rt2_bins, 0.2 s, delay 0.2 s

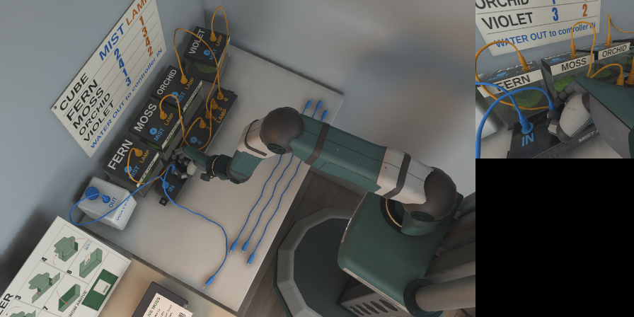R 672 177 50, 45 66 -60, 84 -54 4, 2, tips 19 34 107, 19 57 108, 7 45 63. Base. Camera 253 470 1361, 19 -31 -93, -83 -56 2

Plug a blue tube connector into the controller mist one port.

0 128 128 126 128 128 128 255 128 128 128 128 128 128 128 128 128 128 128 128
